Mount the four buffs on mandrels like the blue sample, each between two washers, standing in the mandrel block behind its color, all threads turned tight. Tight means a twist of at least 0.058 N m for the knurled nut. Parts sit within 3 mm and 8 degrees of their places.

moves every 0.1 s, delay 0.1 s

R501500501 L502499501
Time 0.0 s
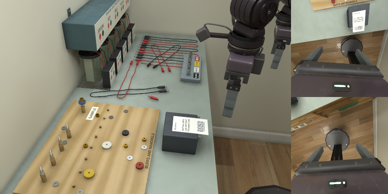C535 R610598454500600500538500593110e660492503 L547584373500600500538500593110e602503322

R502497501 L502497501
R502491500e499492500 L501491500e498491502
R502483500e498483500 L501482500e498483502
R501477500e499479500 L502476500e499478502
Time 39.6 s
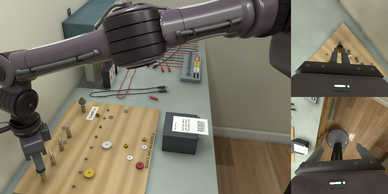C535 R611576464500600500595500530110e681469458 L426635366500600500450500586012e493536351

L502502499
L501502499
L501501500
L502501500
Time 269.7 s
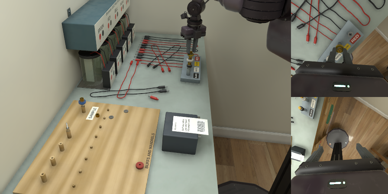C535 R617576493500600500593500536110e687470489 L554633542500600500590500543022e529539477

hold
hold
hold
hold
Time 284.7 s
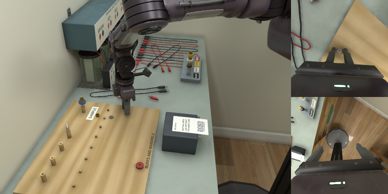C535 R617576493500600500593500536110e687469490 L479651447500600500530500405027e497536391

hold
hold
hold
hold
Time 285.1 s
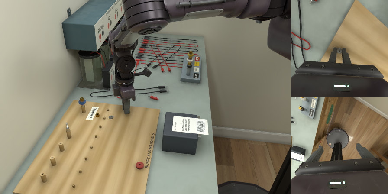C535 R617576493500600500593500536110e686469490 L479651447500600500530500405016e497536391

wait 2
L501496499500497500500
L500491499500492500500
L498486497500483501500
L495482493500474500500
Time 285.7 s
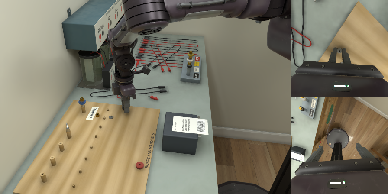C535 R617576493500600500593500536110e686469490 L478649447500600500539500408016e497536390

L488479489500465500500
L483479486500458500500
L479482483500455500500
L478485481500454500500
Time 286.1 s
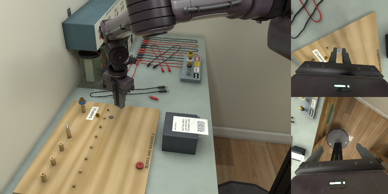C535 R617576493500600500593500536110e687469490 L472641441500600500583500444016e500535384

L477487481500453500500
L476488481500453500500
L476489480500454500500e503503497
L476490480500454500500e501504498
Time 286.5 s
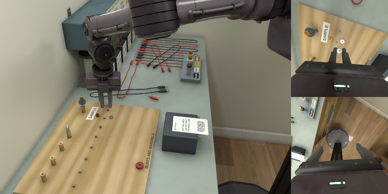C535 R617576493500600500593500536110e687469490 L461635433500600500599500512016e502535379

L476492480500454500500e498502502
L476493479499454500500e499501504
L476494479499453500500
L475495479500453500500
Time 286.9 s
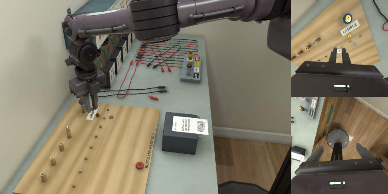C535 R617576493500600500593500536110e687469490 L450632424501600500567500575016e502536379

L475496480500455500500
L477497481500457501500
L480499482500460501500
L482501485500465500500
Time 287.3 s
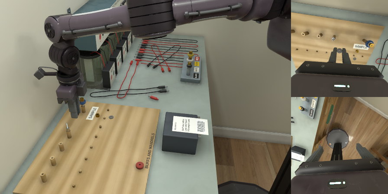C535 R617576493500600500593500536110e687469490 L439631415500600500504500600016e500536382

L486503488500473500500
L491504491500479501500
L496504495500486501500
L499503497500492500500
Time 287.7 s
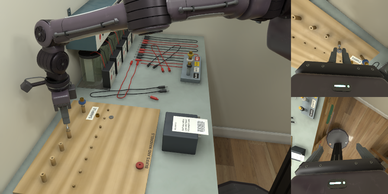C535 R617576493500600500593500536110e687469490 L433633410500600500465500594016e498536387

L501501499500496500500
hold
L502499499
hold
hold
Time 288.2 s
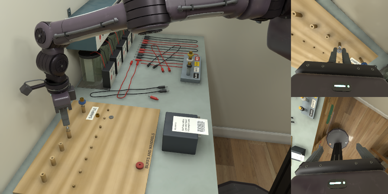C535 R617576493500600500593500536110e687469490 L432634410500600500460500592016e498536388

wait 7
L501500500
L501501501
L502501500
L502501499
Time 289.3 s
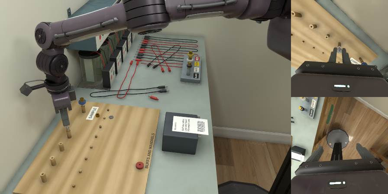C535 R617576493500600500593500536110e687469490 L432635410500600500461500592016e498536389

L502501499
L502502499
L502503499
L501504500
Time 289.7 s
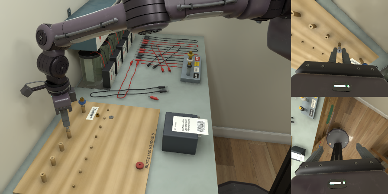C535 R617576493500600500593500536110e687469490 L432636410500600500460500592016e498536389

L501504500
L502504499
L502504499
L502504500
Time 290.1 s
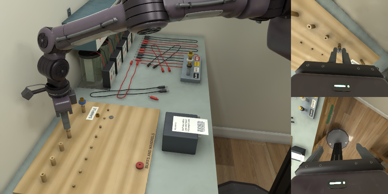C535 R617576493500600500593500536110e687469490 L432638410500600500460500592016e497536390

L502504500
L501503499
L501501499500500500517
hold
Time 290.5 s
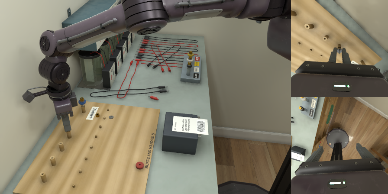C535 R617576493500600500593500536110e687469490 L432641410500600500460500592016e497536392

hold
hold
hold
hold
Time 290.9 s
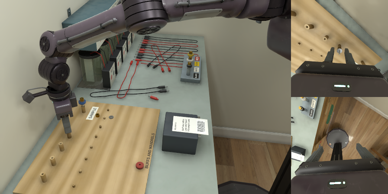C535 R617576493500600500593500536110e687469490 L432641410500600500461500592033e497536392

L502493500
L502488499
L502482499
L505479497
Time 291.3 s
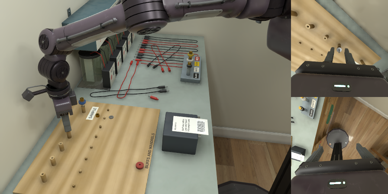C535 R617576493500600500593500536110e687469490 L432639410500600500461500592033e497536391

L515482493
L526487486
L538492480
L547496475
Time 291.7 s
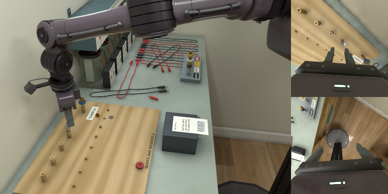C535 R617576493500600500593500536110e687469490 L438632407500600500461500592033e502536379

L551499474500501500500
L552501473
L553504474
L552507474
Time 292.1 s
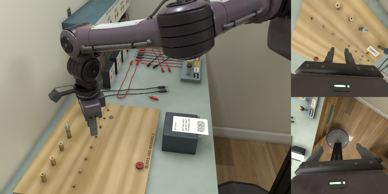C535 R617576493500600500593500536110e687469490 L462631395500600500461500592033e522535354

L550509474
L547511476
L542513479
L534514483
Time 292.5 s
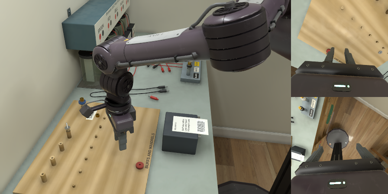C535 R617576493500600500593500536110e686469490 L484636384500600500461500592033e538533344

L524515488e514496494
L516515491e503492499
L510512495500501500500e496491502
L504508498e495493502
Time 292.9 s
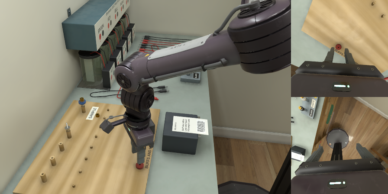C535 R617576493500600500593500536110e686469490 L493642379500600500461500592033e542531343

L502504499
hold
hold
hold
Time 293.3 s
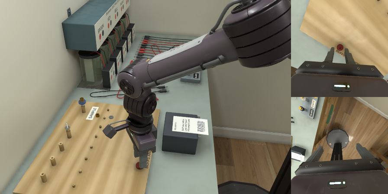C535 R617576493500600500593500536110e686469491 L494645379500600500462500593033e541530343

L501504501
L501509502
L501512501
L501513499
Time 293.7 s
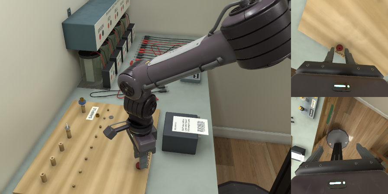C535 R617576493500600500593500536110e686469491 L494647380500600500462500593033e539531344

L501510500
L501505500
hold
L502500499
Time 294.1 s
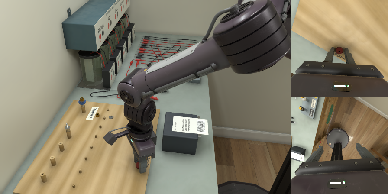C535 R617576493500600500593500536110e686469491 L494651380500600500462500593033e538533345

L501500499500499500466
hold
hold
hold
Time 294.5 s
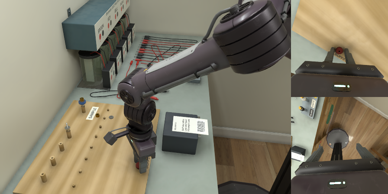C535 R617576493500600500593500536110e686469491 L494651380500600500461500592033e538533345

hold
hold
hold
hold
L501495500
